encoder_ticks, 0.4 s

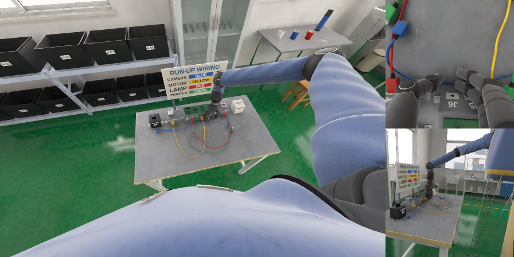R joints 81 36 -112 94 -63 -9 48, 737 -222 35, -1 0 -100, -15 99 0, 26, tips 0 -25 177, 15 24 178, -15 23 178. Torso joints 879. Camera 127 -13 880, 53 -4 -85, -9 -100 0
2966,2462,772,3115,1331,1944,2598,26,0,-25,177,15,24,178,-15,23,178,879

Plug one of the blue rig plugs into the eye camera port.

2994,2508,771,3188,1314,1938,2653,26,0,-25,177,15,24,178,-15,23,178,879
